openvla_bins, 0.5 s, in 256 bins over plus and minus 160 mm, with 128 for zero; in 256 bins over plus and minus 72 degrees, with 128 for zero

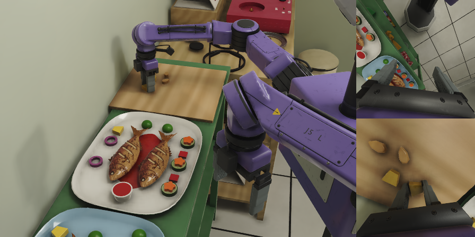R -111 -122 1504, 0 80 61, 46 54 -71, 37. L 114 136 774, 0 80 60, 56 50 -66, 94. Base. Camera 844, 0 -79 -61

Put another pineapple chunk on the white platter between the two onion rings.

128 128 128 128 128 128 93 128 128 128 128 128 128 255 128 128 128
